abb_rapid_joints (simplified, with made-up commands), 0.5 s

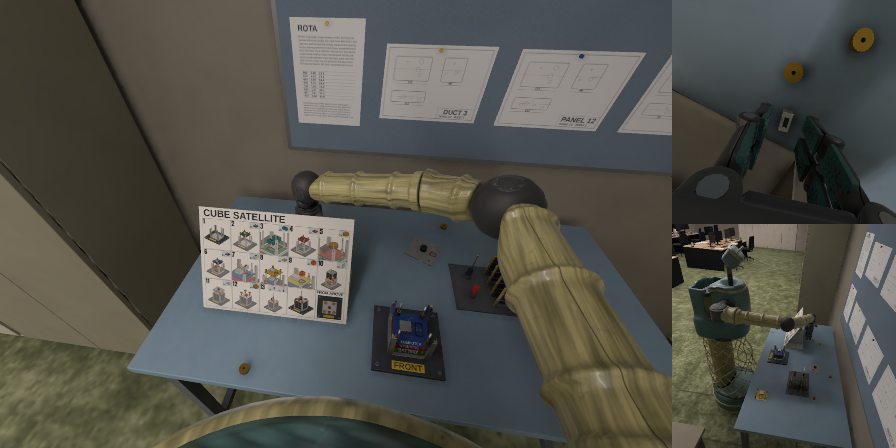R joints 90 -4 72 74 95 73 53, 718 294 62, -1 0 -100, 41 -91 0, 40. Torso joints 718. Base. Camera 129 25 752, 70 22 -68, 30 -95 0
MoveAbsJ [89.6,-4.3,72.2,74.1,95.0,72.9,53.5], v10, fine, tool0;
g_MoveTo 39.6;
Set_torso [718.5];
Set_base [0.0,0.0,0.0];

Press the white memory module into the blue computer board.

MoveAbsJ [108.6,-15.6,44.3,74.4,130.0,51.1,43.3], v300, fine, tool0;
Set_torso [715.5];
